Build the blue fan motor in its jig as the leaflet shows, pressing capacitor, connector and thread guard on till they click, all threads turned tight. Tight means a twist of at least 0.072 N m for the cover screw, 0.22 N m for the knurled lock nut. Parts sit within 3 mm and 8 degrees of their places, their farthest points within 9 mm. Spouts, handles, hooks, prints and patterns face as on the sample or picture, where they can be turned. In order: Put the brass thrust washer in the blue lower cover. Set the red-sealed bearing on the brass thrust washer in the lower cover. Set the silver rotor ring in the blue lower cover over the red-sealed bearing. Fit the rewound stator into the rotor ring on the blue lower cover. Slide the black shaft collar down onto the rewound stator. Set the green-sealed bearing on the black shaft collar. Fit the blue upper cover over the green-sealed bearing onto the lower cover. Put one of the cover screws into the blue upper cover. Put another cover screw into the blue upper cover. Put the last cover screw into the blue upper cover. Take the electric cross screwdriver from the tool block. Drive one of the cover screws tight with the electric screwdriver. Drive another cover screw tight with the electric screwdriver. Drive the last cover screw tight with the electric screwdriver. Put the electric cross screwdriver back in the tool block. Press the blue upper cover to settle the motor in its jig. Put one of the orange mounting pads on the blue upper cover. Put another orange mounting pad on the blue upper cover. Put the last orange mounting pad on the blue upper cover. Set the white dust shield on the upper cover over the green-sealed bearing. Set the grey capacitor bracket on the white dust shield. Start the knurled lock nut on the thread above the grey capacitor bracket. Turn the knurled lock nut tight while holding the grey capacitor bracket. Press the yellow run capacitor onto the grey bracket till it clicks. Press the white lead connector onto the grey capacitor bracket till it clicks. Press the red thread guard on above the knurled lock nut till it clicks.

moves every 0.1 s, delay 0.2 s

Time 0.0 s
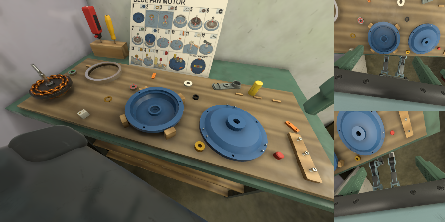C551 R565534270500600501588501453110e615503218 L502506327501600500588499453110e436488310

hold
R500498500 L500498500
R500494500e502506507 L500494500e500496500
R499488499e503507512 L500488499e500490499
R500484500e501502511 L500483499e499484497
R500480500e500497509 L499479499e500480496
R500475499e498493509 L499475500501500500500e502477495
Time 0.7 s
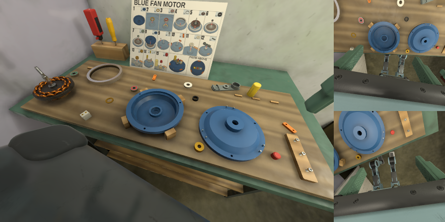C551 R565534271500600501588501453110e616509223 L503506328501600500588499453110e437488310

R500473500e497490508 L500474500e503476493
R500477500501500500500e497488505 L500476500e502478494
R500480500e498485501 L500479499e501479496
R499479500e498481500 L500479500e500480497
R499479500e497479499 L500479500e500479497
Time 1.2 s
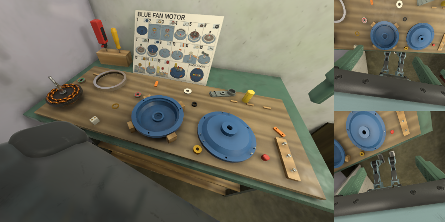C551 R566532273500600502588501453110e616515229 L504504330501600501588500453110e439488310

R500479500e498478497 L500478500e500479497
R500476499e497476497 L500476499e501477495
R500476499e497476497 L500476499e500477495
R500477499e497477496 L500477499e500478496
R500478500e497477496 L499477500501500499500e500478496
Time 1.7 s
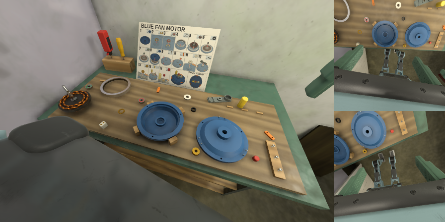C551 R568532276500600502588501453110e617516231 L506504333501600501588500453110e442489311

R500478500501500499500e496477496 L499478500e500479495
R499481500e497481497 L500481499500500500500e501481496
R499481500e497481496 L500482499e502481496
R500481500e496480495 L500480500e501480495
R500480500e495479494 L500480501e502479494
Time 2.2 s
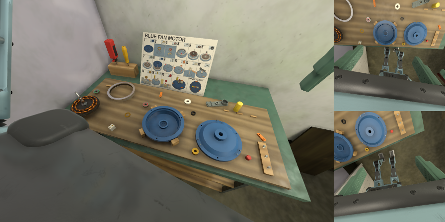C551 R571534282501600503588501453110e618516235 L509506339501600502588500453110e445489314

R500481500e494480494 L501481501e503480493
R501487501499500501500e495483493 L501487501e503483494
R501493502e495487494 L501494503499500500500e503487495
R501498503499500501500e497495497 L502500504499500501500
R501501502 L502502503499500501500
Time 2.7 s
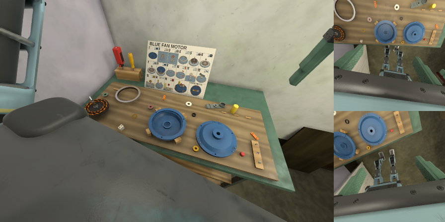C551 R576538291500600502588501453110e620520240 L513510347501600502588500453110e451493319

R501503501499500500500
hold
R499496499
hold
B501498500
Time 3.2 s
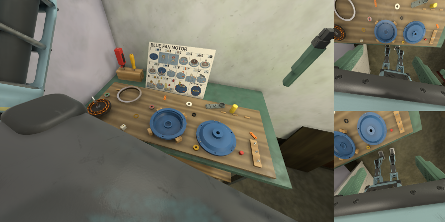C551 R577541293500600500588500453110e620521241 L515513350500600500588500453110e453494320

B505493500
B510485500
R503500500 B515478500
B519473500
B521470500
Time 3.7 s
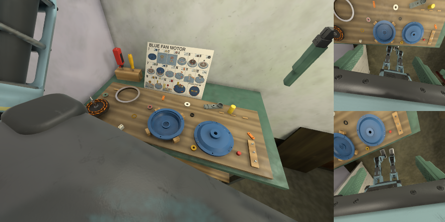C551 R577540293500600501588500453110e621521241 L515513350501600500588499453110e454494320

B521468501
B520469501
B519472500
L499499499 B516477500
B511484500
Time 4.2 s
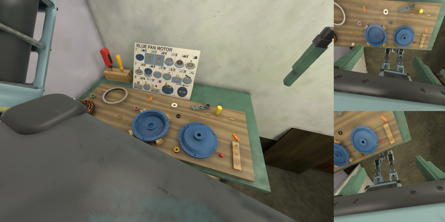C551 R577540293500600501588501453110e620521241 L515512350500600500588500453110e453494320

B506491500
hold
hold
hold
hold
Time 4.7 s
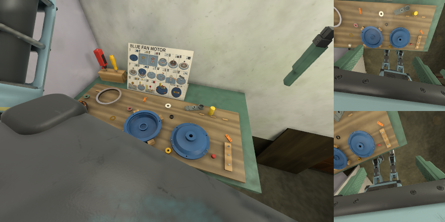C551 R577540293500600501588501453110e620521241 L514512350500600500588500453110e453494320

hold
hold
hold
hold
R500500500 L491501500500500500460e489497499
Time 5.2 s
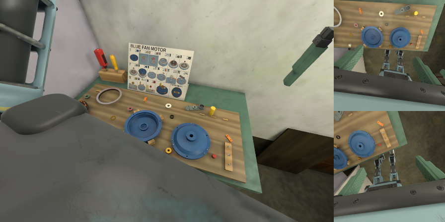C551 R577540293500600501588501453110e620521241 L514513350500600500588500453110e453494320

L482505501500500500460e477496499
L472516502500500500460e465503505
L466530502500500500460e454512509
L463536501500500500472
L464539501
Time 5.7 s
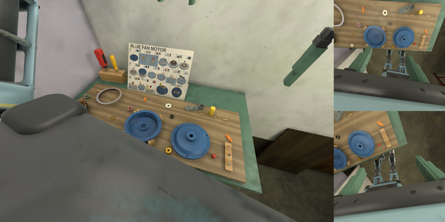C551 R577540293500600501588501453110e620521241 L503520351500600501588500453060e438495322

L467539501
L467540501
L467540501e462522500
L467540501e464521497
L468540501e466523496
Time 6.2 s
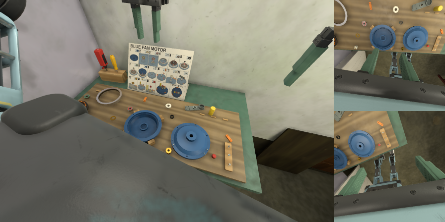C551 R577540293500600501588501453110e620521241 L484542352500600500588500453046e414508325

L468542501e467526495
L469541501e468526493
L469541501e470526491
L469541501
L470543501
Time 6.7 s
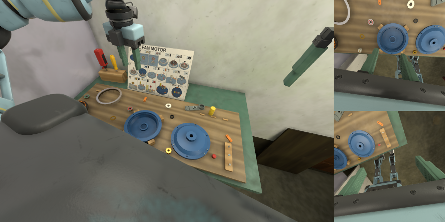C551 R577540293500600501588501453110e620521241 L468563352500600500588500453046e400519322

L470542501
L470542501
L471542501
L471543501
L471544501
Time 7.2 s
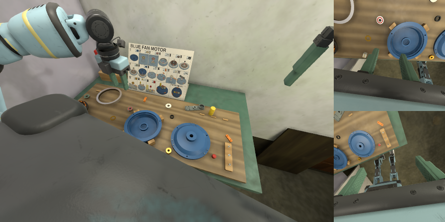C551 R577540293500600501588501453110e620521241 L450589353500600500588500453046e383536314

L472544501
L473544501
L473545501500500500500
L474546501
L477545501
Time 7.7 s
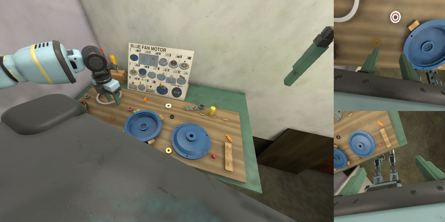C551 R577540293500600501588501453110e620521241 L434614354500600500588500453046e375546306

L481541500
L486536500
L493528500
L498519501
L500509500
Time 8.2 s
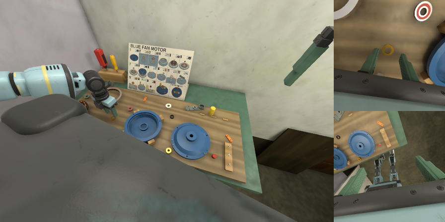C551 R577540293500600501588501453110e620521241 L425635354500600500588500453046e374549305

hold
hold
hold
L499501499
L498503498
L498507498
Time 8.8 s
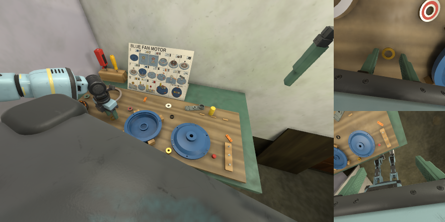C551 R577540293500600501588501453110e620521241 L425637354500600500588500453046e375549305

L499509499
L500506500
hold
hold
L500500500500500500481
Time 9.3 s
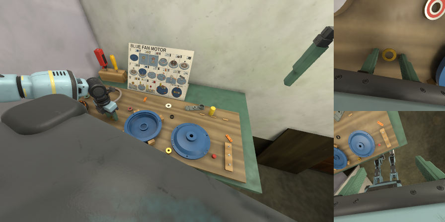C551 R577540293500600501588501453110e620521241 L425640353500600500588500453046e375549306

hold
hold
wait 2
L500500501500500500496
hold
L500500500
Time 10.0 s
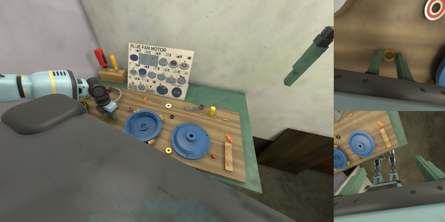C551 R577540293500600501588501453110e620521241 L425640353500600500588500453030e375549306

hold
L500499500
L501491499
L505482498
L517477495
L529476491
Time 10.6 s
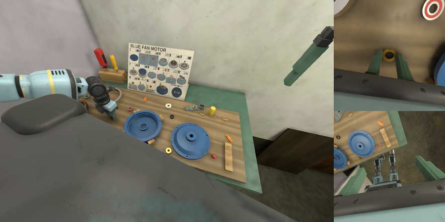C551 R577540293500600501588501453110e620521241 L426636353500600500588500453030e374549305

L539479488
L544485486
L546491485
L548495485
L548499485
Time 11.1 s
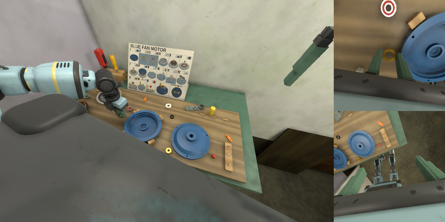C551 R577540293500600501588500453110e620521241 L444627347500600500588500453030e379547310

L547502485e535495529
L541507487
L533511490
L519515494
L507514498
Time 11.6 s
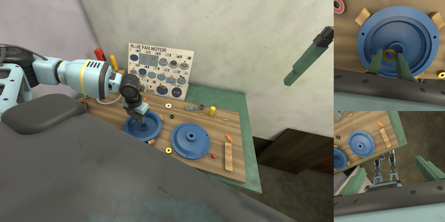C551 R577540293500600501588501453110e620521241 L469629339500600500588500453030e396545326

L500509499
hold
hold
hold
L498504498
L497508497
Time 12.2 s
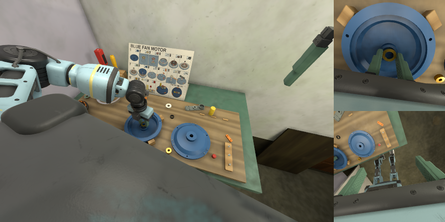C551 R577540293500600501588501453110e620521241 L472633338500600500588500453030e401548329

L498507498
L499503499
L500503500
L500504500
L500503500
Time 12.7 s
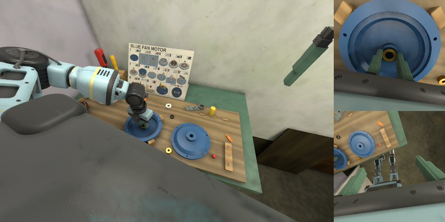C551 R577540293500600501588501453110e620521241 L471636337500600500588500453030e401549329

hold
hold
L500501500500500500510
L500501500500500500508
hold
hold
